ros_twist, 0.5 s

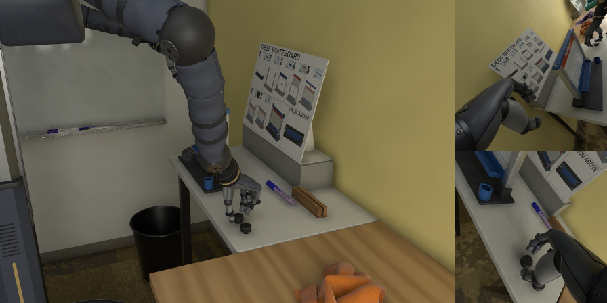R 432 -287 26, 1 1 -100, 89 46 1, 38, tips 15 20 124, 23 73 125, 6 73 125, -10 40 66, -21 39 59. L 496 317 257, 21 -25 -94, -60 73 -33, 37, tips 15 -21 125, 24 -73 126, 6 -72 126, -10 -40 66, -22 -39 60. Camera 19 -1165 571, 37 85 -36, 92 -40 0

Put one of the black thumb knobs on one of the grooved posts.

right_twist: {linear: {x: -0.001, y: 0.000, z: -0.011}, angular: {x: 0.00, y: 0.01, z: 0.00}}
right_gripper: {position: 0.036}
right_thumb: {thumb_x: -0.001, thumb_y: 0.005, thumb_z: -0.001}
right_index: {index_x: 0.000, index_y: -0.002, index_z: 0.000}
right_middle: {middle_x: 0.000, middle_y: -0.006, middle_z: 0.002}
right_ring: {ring_x: 0.000, ring_y: 0.000, ring_z: 0.000}
right_little: {little_x: 0.000, little_y: 0.000, little_z: 0.000}
left_twist: {linear: {x: 0.000, y: 0.000, z: 0.000}, angular: {x: 0.00, y: 0.00, z: 0.00}}
left_gripper: {position: 0.037}
left_thumb: {thumb_x: 0.000, thumb_y: 0.000, thumb_z: 0.000}
left_index: {index_x: 0.000, index_y: 0.000, index_z: 0.000}
left_middle: {middle_x: 0.000, middle_y: 0.000, middle_z: 0.000}
left_ring: {ring_x: 0.000, ring_y: 0.000, ring_z: 0.000}
left_little: {little_x: 0.000, little_y: 0.000, little_z: 0.000}
